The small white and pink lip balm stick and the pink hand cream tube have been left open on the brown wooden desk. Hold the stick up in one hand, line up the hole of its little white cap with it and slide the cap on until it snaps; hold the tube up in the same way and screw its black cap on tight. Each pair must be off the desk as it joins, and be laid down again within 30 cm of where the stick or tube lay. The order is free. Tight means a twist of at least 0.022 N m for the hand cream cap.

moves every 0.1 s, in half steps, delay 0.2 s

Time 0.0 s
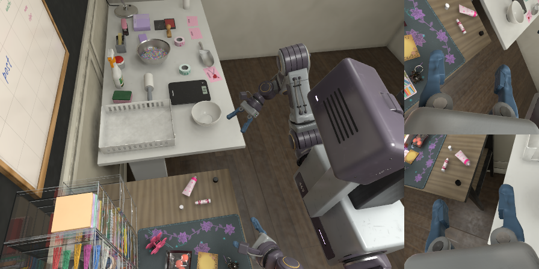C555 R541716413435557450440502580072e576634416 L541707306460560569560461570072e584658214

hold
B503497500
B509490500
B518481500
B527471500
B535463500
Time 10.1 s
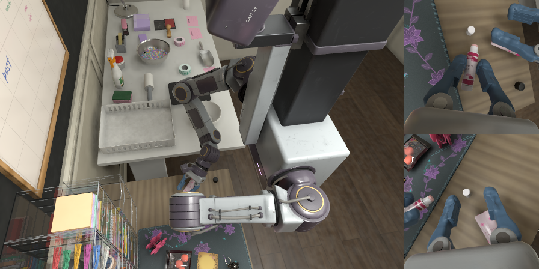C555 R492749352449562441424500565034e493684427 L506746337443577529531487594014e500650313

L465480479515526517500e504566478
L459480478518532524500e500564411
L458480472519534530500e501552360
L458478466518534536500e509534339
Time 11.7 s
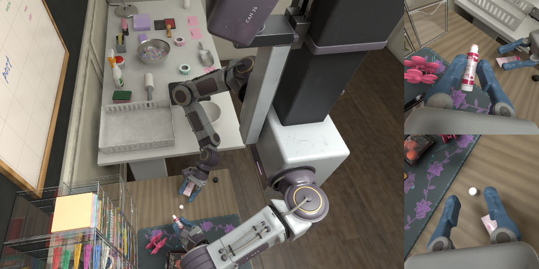C555 R493751350450563440423500564034e493684426 L488734321440536571577500564014e509663273

hold
R495508493
R492516486
R484530475
R480542468
R479548470
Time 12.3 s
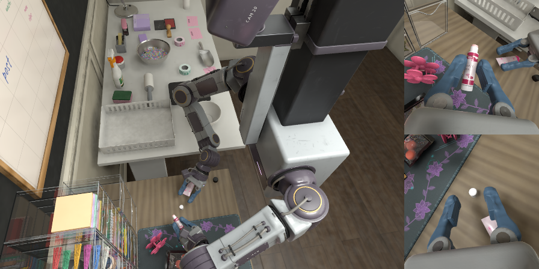C555 R492752348450563440423500564034e493685424 L489734321440536571577500564014e509663273

R484546477
R490538486
R495528493
R498518498
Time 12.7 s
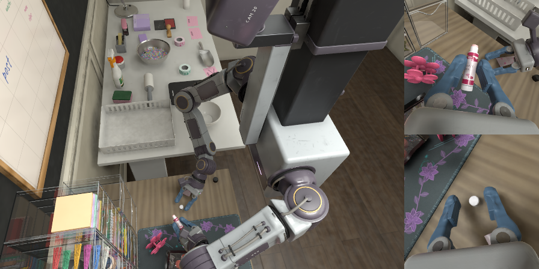C555 R489760343450563440423500564034e495689420 L489734321440536571577500564014e509663273

hold
hold
R500500500500500500466
hold
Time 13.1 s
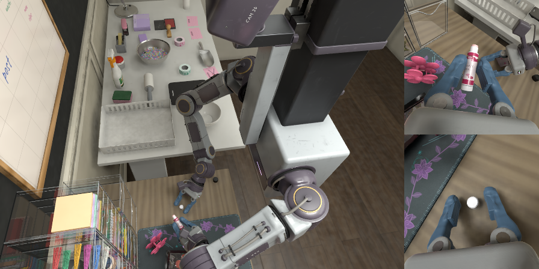C555 R489763343450563440423500564034e496690419 L489734321440536571577500564014e509663273

R500500500
hold
hold
hold
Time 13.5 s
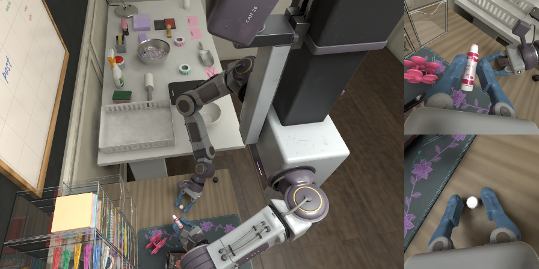C555 R489763343450563440423500564018e496690419 L489734321440536571577500564014e509663273

hold
hold
hold
hold
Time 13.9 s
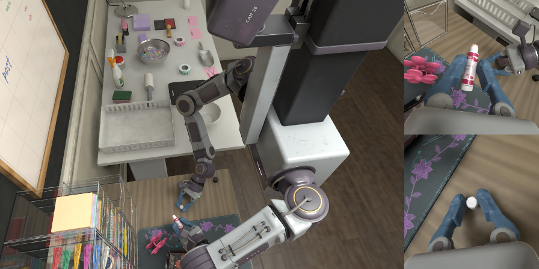C555 R489763343450563440423500564014e496690419 L489734321440536571577500564014e509663273

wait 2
R500494500
R498484500498500498500
R494470497496504491500
R491460496491510482500
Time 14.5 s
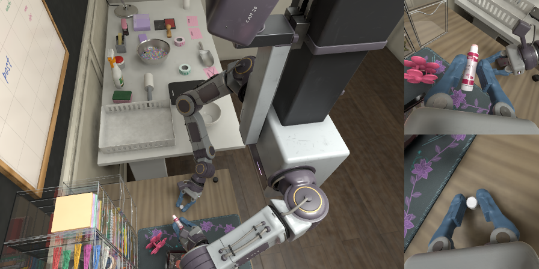C555 R489763343450563440423500564014e496690419 L489734321440536571577500564014e509663273

R487454492485514473500
R481454490480518468500
R478454488478520463500
R478456488476522463500
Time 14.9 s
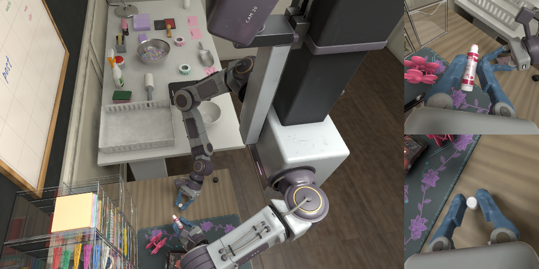C555 R487756342454564439427512568014e493686424 L489734321440536571577500564014e509663273

R478456488477522461500
R476456487477522461500
R474458487479522461500
R474456487479522461500
